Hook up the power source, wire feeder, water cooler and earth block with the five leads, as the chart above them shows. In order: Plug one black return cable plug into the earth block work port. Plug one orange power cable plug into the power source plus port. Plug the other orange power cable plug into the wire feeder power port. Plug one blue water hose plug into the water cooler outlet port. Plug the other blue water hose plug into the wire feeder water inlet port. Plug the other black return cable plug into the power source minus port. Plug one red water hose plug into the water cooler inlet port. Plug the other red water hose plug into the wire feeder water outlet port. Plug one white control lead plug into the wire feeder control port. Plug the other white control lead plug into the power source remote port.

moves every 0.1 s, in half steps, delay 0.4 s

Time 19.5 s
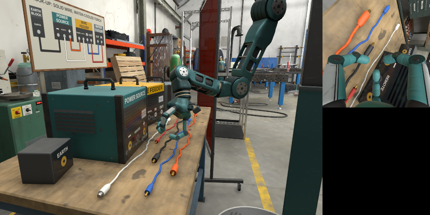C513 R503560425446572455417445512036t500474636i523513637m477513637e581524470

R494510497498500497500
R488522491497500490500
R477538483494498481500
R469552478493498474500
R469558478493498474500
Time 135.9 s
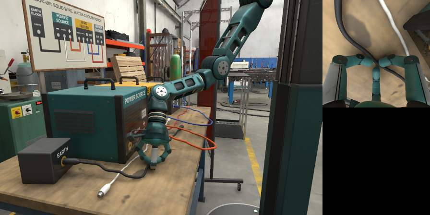C513 R493583412488599506497493600020t500481634i516509635m484509634e554502454

R500458506501504501500t500493501m498501500
R500438514503510503500t500497500
R496422528503516506500t500500499
R495414541504522507500t500502499
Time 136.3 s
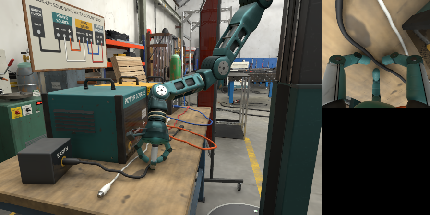C513 R493582412488599506497493600032t500474638i520512637m479512637e555502454

R496420551507528507500t500503499
R494430558508534509500t500503499
R493442562511536509500t500503499
R493452562512536510500
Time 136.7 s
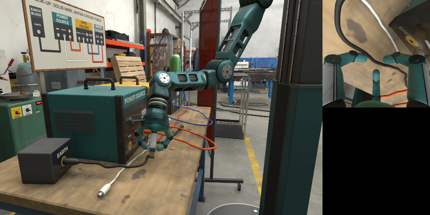C513 R492572414486599508502492600040t500468638i523513636m477513637e560506457

R493450562512536510500t500502500
R493446562513536507500
R493442556511534506500
R494444547510528505500
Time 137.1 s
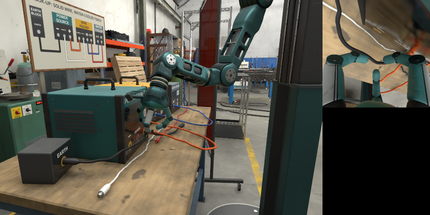C513 R491554428482597517527488596038t500472637i523513636m477513637e565510461

R496458534508520503500
R498474521507512502500
R498486510
hold
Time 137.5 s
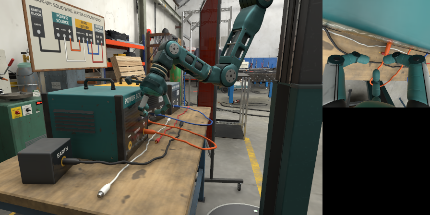C513 R490542441482594530552483584036t500473637i523513636m477513637e565510463

hold
hold
B496500497
B485500489
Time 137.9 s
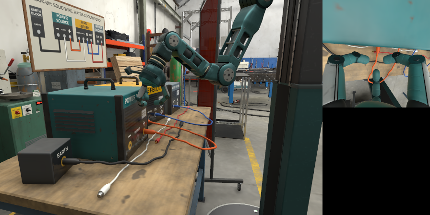C513 R489535446484592535560481577036t500474637i523513636m477513637e563509462

R503500500500502500500 B469501477
R510496502 B456501466
B448502461
B446502460
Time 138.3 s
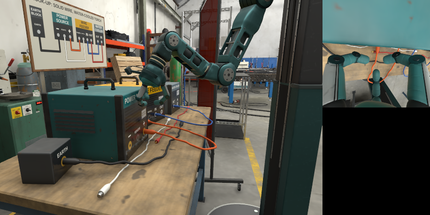C513 R490535447484592536560480577036t500474637i523513636m477513637e564509462

B451502464
B462502472
B476501482
R490504500
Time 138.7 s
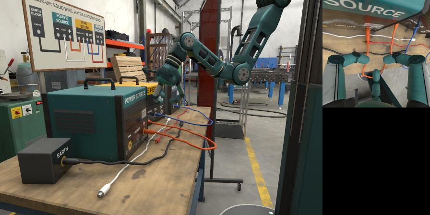C513 R508535457488592537568481570036t500474637i523513636m477513637e580509464

hold
hold
hold
hold
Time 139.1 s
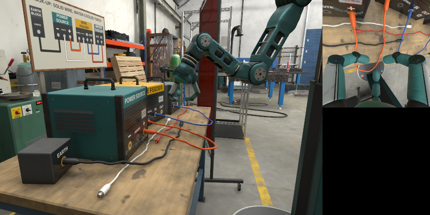C513 R522535463490592538573481565036t500474637i523513636m477513637e596509465

hold
hold
hold
hold
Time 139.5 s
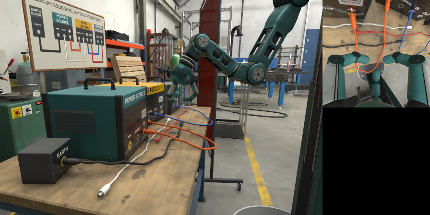C513 R520535463491592538573480565036t500474637i523513636m477513637e596509465

R500506500
R501518498e500518500
R503532500e498536499
R500544500e500544500
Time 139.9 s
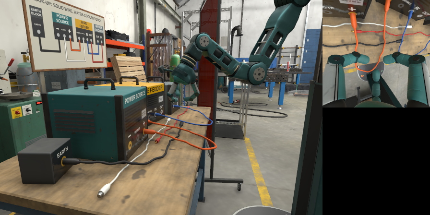C513 R521535463491592538573481565036t500474637i523513636m477513637e596509465

R497554500e504544501
R499550502e502542501
R500542500e500542500
R500538500e500542500
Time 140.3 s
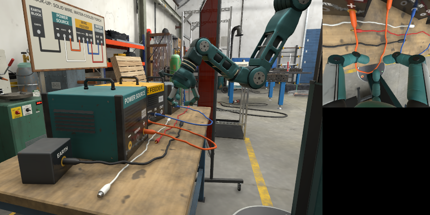C513 R521540462491592538573481565036t500474637i523513636m477513637e596513465

R500540500e500542500
R500540500e500542500
R500536500e498540499
R500524500e494536498
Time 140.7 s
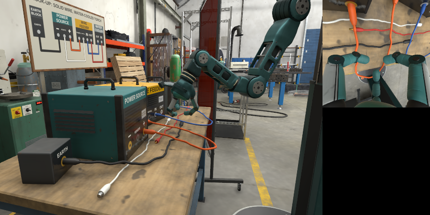C513 R521551463491592538573480565036t500474637i523513636m477513637e597522465

hold
hold
hold
hold
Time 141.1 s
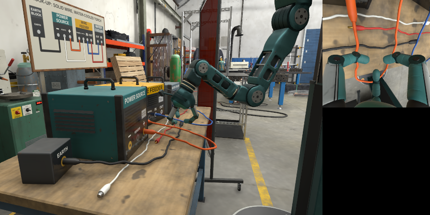C513 R521559463491592538573480565036t500474637i523513636m477513637e597531465

hold
R500500507502504501500
R501496516504508501500
R503492530507516500500
R502488541509524502500
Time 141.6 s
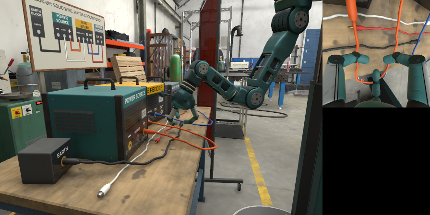C513 R521560463491592538573481565036t500474637i523513636m477513637e596534465

R502488551512530501500
R503492560513534500500
R503498562513534500500
R502504564516534499500
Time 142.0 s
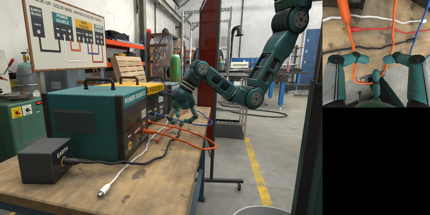C513 R521559466493591541577479560036t500474637i523513636m477513637e596534465

R500520563516534499500
R502536561514534498500
R502548554512532497500
R501550546510526497500
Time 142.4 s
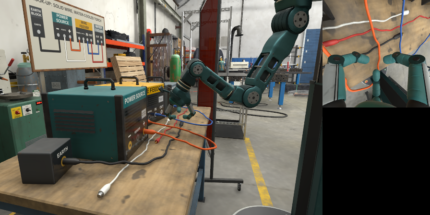C513 R522557479504587549589475537036t500474637i523513636m477513637e593533467

R500538533507516498500
R501524518506510499500
R501514508
R502506504
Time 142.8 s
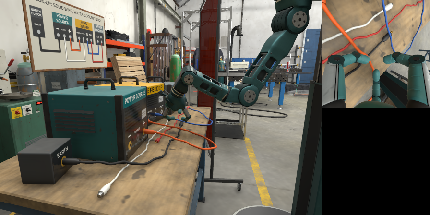C513 R523562491517582555595471513036t500474637i523513636m477513637e591531469

R502502501500500500500
R500500500
hold
hold
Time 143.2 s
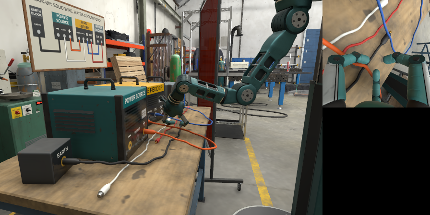C513 R523570497526579556595469500036t500474637i523513636m477513637e590531470

R502502504496502502500t500505500i496498500m504498500
R503504510492504504500t500502498i497498498m503498498
R506510519487508508500t500501500i498499500m502499500
R507514528480512510500t500500499i499499499m502499499
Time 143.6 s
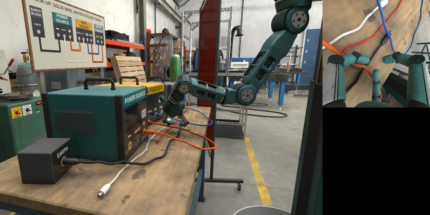C513 R523570497526579556595469500036t500474637i523513636m477513637e590531470

R510516533476514512500t500504499i495497498m505497498
R514520535475514514500t500500501i500500501m500500501
R512526531479512512500t500502499i496498498m504498498
R508528523486510509500t500500501i501501501m498501501
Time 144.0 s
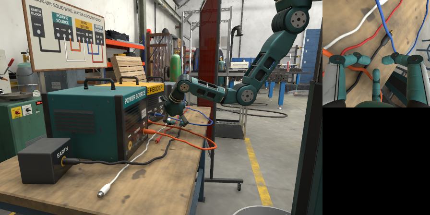C513 R524572500525584549596473498031t500476636i520512636m480512636e591532472

R503528512491506506500i501500501
R501526506
R502520501499500502500
R502514501
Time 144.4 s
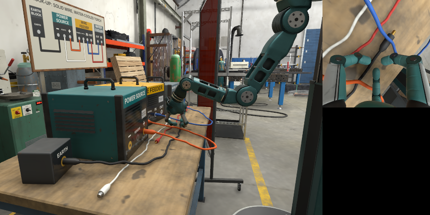C513 R526577507521593531598481492025t500478636i518510635m483510635e595534478

R503512500
Rm500500501
Rt500504501i496498500m504498501
hold
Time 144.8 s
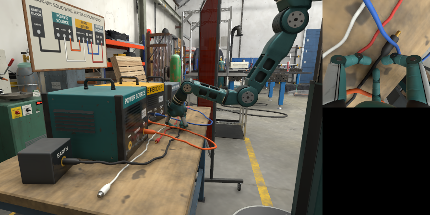C513 R526581508518594528598484491027t500479636i519511636m481511636e597535480

Rt500504501i496498500m504498500
Rt500505500i496498500m504498500
Ri496498500m504498500
Rt500505500i496498500m504498500
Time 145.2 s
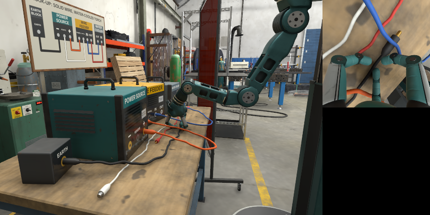C513 R526581508517594528598485491024t500480636i517510636m483510636e598535480

Rt500505500i496498500m504497500
Rt500505500i496498500m504497500
Rt500505500i496498500m504497500
Rt500500499i495497500m505497500
